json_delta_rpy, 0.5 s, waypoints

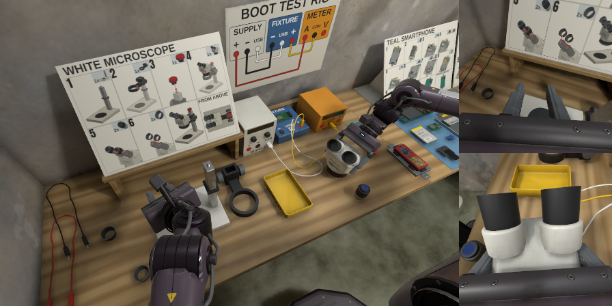R 509 -149 72, -13 70 -70, 98 18 0, 98. L 521 440 226, 84 22 -50, 26 -97 0, 34. Base. Camera 151 399 762, 60 -23 -77, -38 -92 -1

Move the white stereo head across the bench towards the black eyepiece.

{"right": {"position": {"x": -0.7, "y": -1.0, "z": -4.6}, "rotation": {"roll": 0.1, "pitch": 0.0, "yaw": 0.0}, "grip": 0.80}, "left": {"position": {"x": -0.6, "y": 0.3, "z": -0.3}}, "base": {"forward": -0.5, "left": -0.5, "turn_left": 0.0}}
